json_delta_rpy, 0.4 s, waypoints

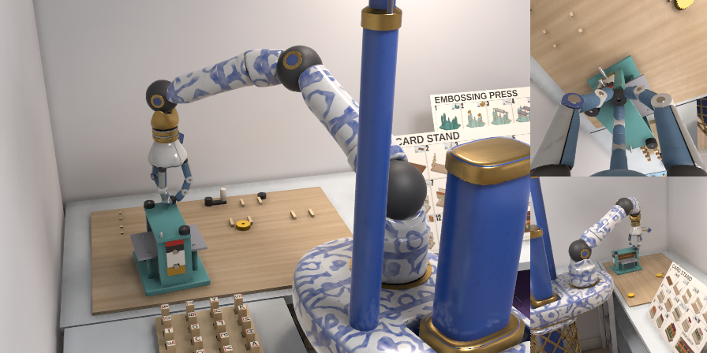R 572 259 165, -1 0 -100, -94 -33 1, 20, tips 0 -18 146, 16 8 147, -15 10 146. Base. Camera -883 790 935, 80 -43 -43, -48 -88 -1

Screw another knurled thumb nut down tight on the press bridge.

{"arm": {"position": {"x": 0.0, "y": 0.3, "z": 0.0}, "rotation": {"roll": -0.2, "pitch": -0.4, "yaw": -53.4}, "grip": 0.03, "thumb": {"thumb_x": 0.0, "thumb_y": 12.9, "thumb_z": -5.7}, "index": {"index_x": -18.6, "index_y": -8.6, "index_z": -9.8}, "middle": {"middle_x": 14.9, "middle_y": -10.1, "middle_z": -8.0}}, "base": {"forward": 0.0, "left": -0.1, "turn_left": 0.0}}
